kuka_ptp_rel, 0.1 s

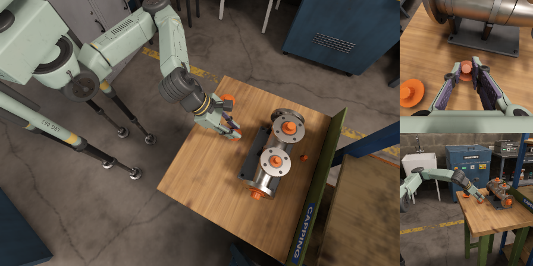R joints -69 92 78 132 119 81 -68, 739 24 44, 67 3 -74, 5 -100 0, 22. Torso joints 596. Camera 733 -234 610, -16 35 -92, 95 30 -5

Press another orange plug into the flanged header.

PTP_REL {A1 0.03, A2 0.28, A3 -0.58, A4 -0.11, A5 -0.59, A6 0.18, A7 0.15}
GRIP(11.7)
